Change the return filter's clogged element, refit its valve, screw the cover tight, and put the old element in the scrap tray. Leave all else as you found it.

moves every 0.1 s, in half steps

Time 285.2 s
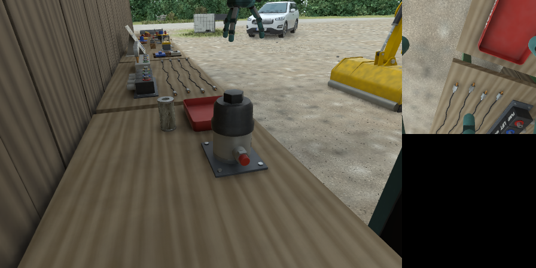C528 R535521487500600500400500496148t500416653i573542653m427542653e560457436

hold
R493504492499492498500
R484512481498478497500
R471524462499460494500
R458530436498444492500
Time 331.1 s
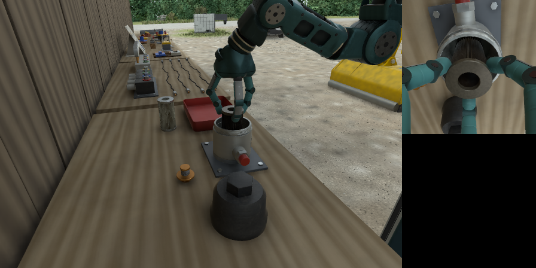C528 R517556390500600500590500457049t500467652i528516653m472516652e595519395

R498420501m519490493
R493408504500502500500i481490492m519490493
R485408510500504500500
R457432522499508498500
R431464537499512498500
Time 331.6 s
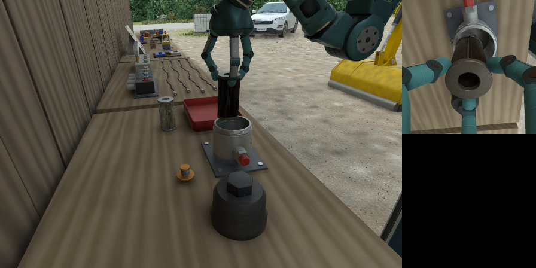C528 R513535393499600500589500454049t500467652i528516653m472516652e581516393

R417498545500512500500
R413520546500512500500
R415532545500512500500
R420540542501510502500i481490492m519491493
R433556536501508502500i481490492m519491493
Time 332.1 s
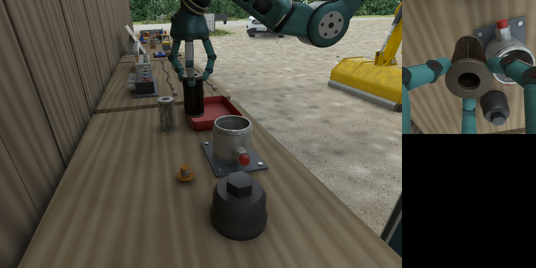C528 R490540405501600500583499445049t500467652i528516653m472516652e565508397

R446574530501506502500i481490492m519491493
R464586518i481490492m519491493
R484588508499502503500i481490492m519491493
R495572503i481491492m519491493
R500550500i481491492m519491493
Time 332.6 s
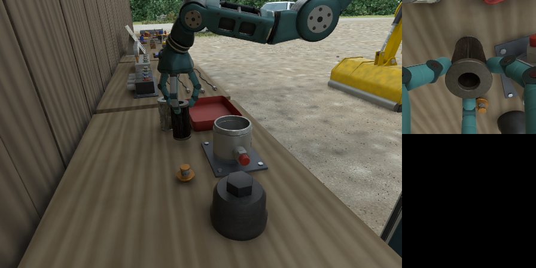C528 R481561410501600499582499442049t500467652i528516652m472516652e561506398

R502532499i481491492m519491493
R503522498501500502500i481491493m519491493
R502512499i481491493m519491493
Ri481491493m519491493
Ri481491493m519492493
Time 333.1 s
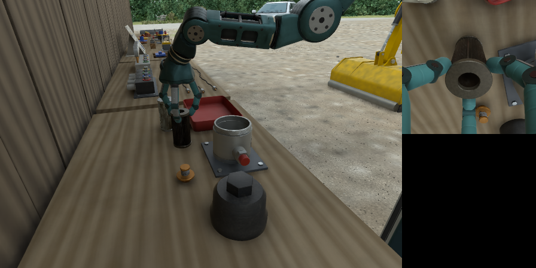C528 R482566409500600500582500442049t500467652i528516652m472516652e562507398

Ri481491493m519492493
Rt500508497i485493495m515494495
R500500500500498500500t500503499i495498499m505498499
Rt500499500i501500500m499500500
R500500500500498500500t500499500
R502500499500498500500t500498500i501501500m499501500
R502500499500496500500t500498500i502501500m498501500
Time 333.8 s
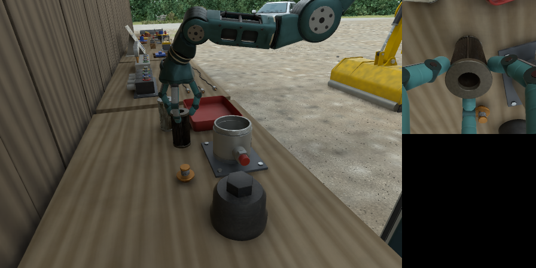C528 R482566409500600500582500443053t500465652i530517653m470517653e562507398

R500496500500496500500t500494500i506503500m494503500
R500478500500494500500t500488500i510506500m490506500
R498458504500492500500t500484500i513508499m487508499
R489448524500494500500t500483500i515509499m485509499
R478448547500496500500t500483501i516509500m484509500
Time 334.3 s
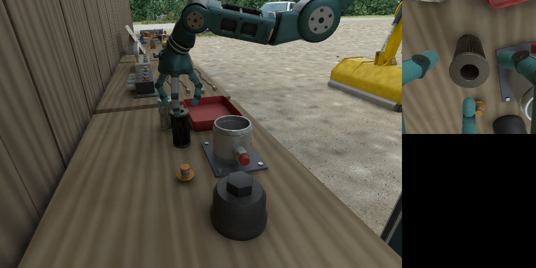C528 R481558411500600500585500448085t500448652i543525652m457525652e562506399

R466466566t500489500i512507500m488507500
R461488580500498500500t500494500
R458500583
R462502579
R470500562500498500500
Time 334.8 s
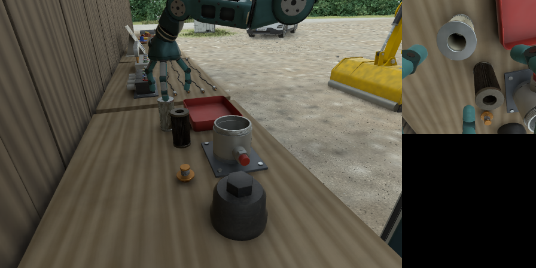C528 R471554432500600500586500449110t500437653i555532652m445532652e551497409

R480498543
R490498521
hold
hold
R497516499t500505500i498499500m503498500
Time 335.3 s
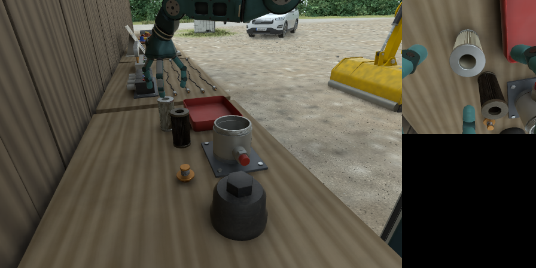C528 R468554437500600500587500450110t500437653i555532652m445532652e547492413

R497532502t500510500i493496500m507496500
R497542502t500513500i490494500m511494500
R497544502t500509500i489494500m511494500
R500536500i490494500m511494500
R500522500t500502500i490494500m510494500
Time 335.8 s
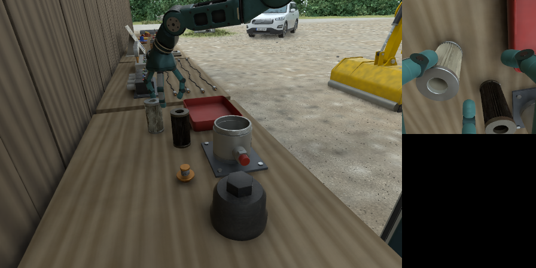C528 R467564438500600500587499450083t500450653i543525652m457525652e544489414

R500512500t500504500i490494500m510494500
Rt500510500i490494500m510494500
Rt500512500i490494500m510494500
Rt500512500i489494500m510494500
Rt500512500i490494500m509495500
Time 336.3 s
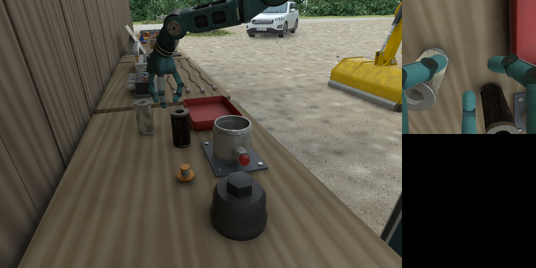C528 R467566438500600500587500450052t500462653i528516653m472516653e544488414

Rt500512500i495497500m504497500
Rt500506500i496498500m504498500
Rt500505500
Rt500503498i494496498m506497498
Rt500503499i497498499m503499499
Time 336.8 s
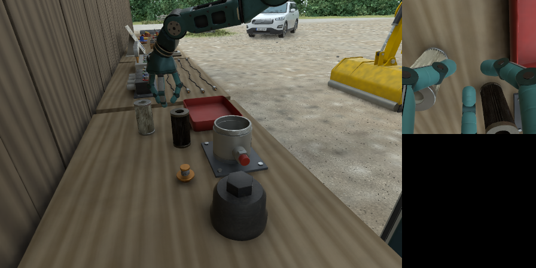C528 R467566438500600500587500450033t500474652i521512652m479512652e544488414

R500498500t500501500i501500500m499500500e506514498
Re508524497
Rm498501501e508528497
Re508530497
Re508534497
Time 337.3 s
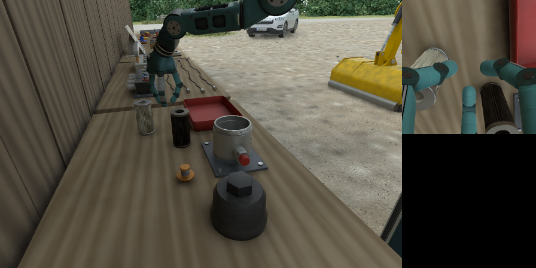C528 R467566438500600500587500450033t500475652i521512652m478513652e545494413

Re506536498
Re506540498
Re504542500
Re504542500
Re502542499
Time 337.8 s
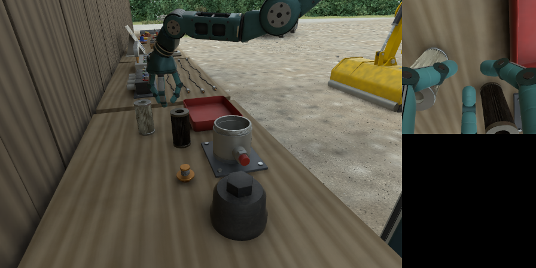C528 R467566438500600500587500450034t500475652i521512652m478513652e547505413

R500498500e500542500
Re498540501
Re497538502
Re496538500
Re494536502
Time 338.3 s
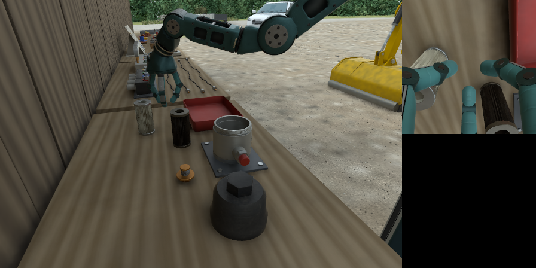C528 R467565438500600500587500450034t500475652i522512652m478513652e546516413

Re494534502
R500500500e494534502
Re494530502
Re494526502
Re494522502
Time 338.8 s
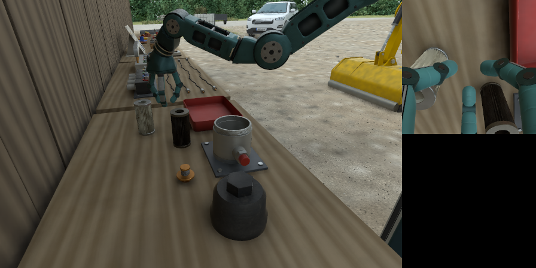C528 R467565438500600500587500450034t500475652i522512652m478513652e544525414

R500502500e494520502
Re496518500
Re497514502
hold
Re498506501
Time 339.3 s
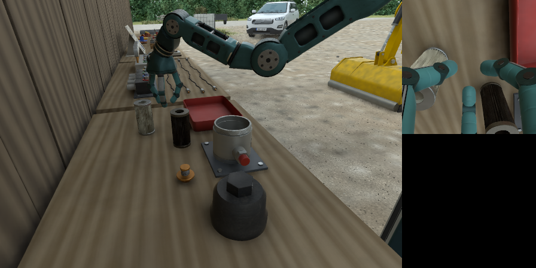C528 R467566438500600500587500450034t500475652i522512652m478513652e543529414

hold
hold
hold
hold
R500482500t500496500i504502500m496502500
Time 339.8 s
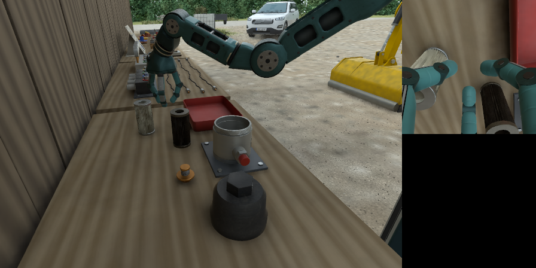C528 R467565438500600500587500450034t500475652i522512652m478513652e543530414

R497462499t500490500i509505500m492505500
R479450492t500485500i513507500m487507500
R460452485t500483500i515509500m485509500
R438470478500498500500t500483500i516509500m484509500
R427490475500496500500t500482500i516509500m484509500
